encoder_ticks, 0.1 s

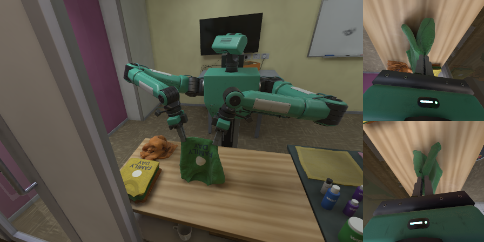R joints 124 48 -117 110 -65 65 -37, 559 -186 1010, 12 28 -95, -99 0 -12, 6. L joints 95 21 -79 99 -87 84 -12, 563 -39 1013, 12 -28 -95, 99 0 12, 2. Torso joints 541. Base. Camera 1181 18 1458, -83 -28 -48, -28 96 -7
3464,2595,718,3304,1304,2790,1632,6,3127,2284,1147,3178,1054,3005,1913,2,541,0,0,2048

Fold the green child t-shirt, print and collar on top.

3478,2595,729,3300,1300,2799,1634,7,3146,2280,1154,3173,1050,3014,1911,0,541,0,0,2048
